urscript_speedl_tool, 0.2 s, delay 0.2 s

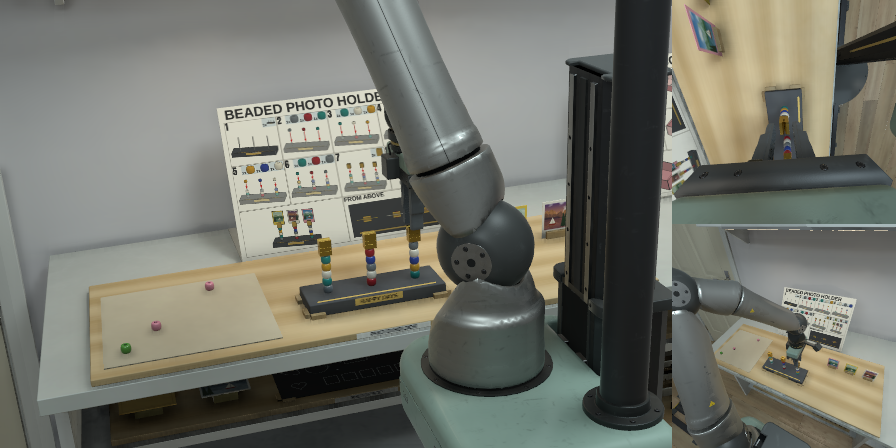R 90 543 1427, 0 100 0, 25 0 -97, 24. Base. Camera 682, -2 36 93, 100 6 0

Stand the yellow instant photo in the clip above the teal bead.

speedl(in_tool([0.181, -0.092, -0.009, 0.00, 0.00, 0.00]), a=5)
rq_move(200)
set_base([0.000, 0.000, 0.00])
